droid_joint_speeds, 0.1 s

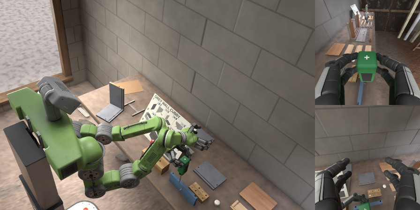R joints 30 3 90 63 54 -112 118, 595 -411 1301, 89 -16 -42, -18 -98 0, 84, tips 19 -50 147, 18 50 146, -18 50 147, -18 -49 147. L joints -39 36 42 38 68 -83 69, 527 -386 1116, 5 -89 -46, -100 -5 0, 35, tips 18 24 146, 18 -27 146, -18 -27 146, -18 24 146. Torso joints 683. Base. Camera -243 -905 2340, 52 52 -67, 76 -65 8

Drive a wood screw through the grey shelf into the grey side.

[-0.02, -0.02, 0.03, 0.02, -0.01, -0.02, 0.02, 0.33, 0.000, 0.000, 0.000, 0.000, 0.000, 0.000, 0.000, 0.000, 0.000, 0.000, 0.000, 0.000, 0.01, -0.05, 0.05, 0.04, 0.01, -0.03, 0.02, 0.84, 0.000, 0.000, 0.000, 0.000, 0.000, 0.000, 0.000, 0.000, 0.000, 0.000, 0.000, 0.000, 0.000, -0.036, -0.160, 0.00]
